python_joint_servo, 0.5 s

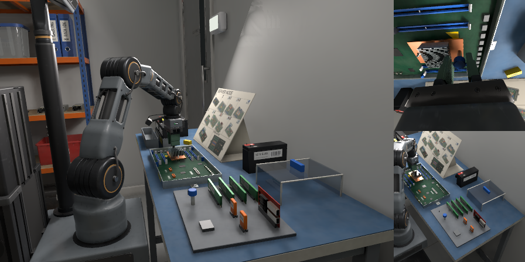R joints -54 23 92 0 65 46, 341 386 66, 0 0 -100, -14 99 0, 28. Torso joints 402. Base. Camera 152 -783 362, 24 95 -21, 97 -25 -3
arm.servo_j([-0.942, 0.399, 1.600, -0.001, 1.140, 0.805])
arm.gripper.move(0.028)
torso.move(0.402)
base.move(0.000, 0.000, 0.000)

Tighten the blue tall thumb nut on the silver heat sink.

arm.servo_j([-0.942, 0.402, 1.597, 0.000, 1.142, -0.303])
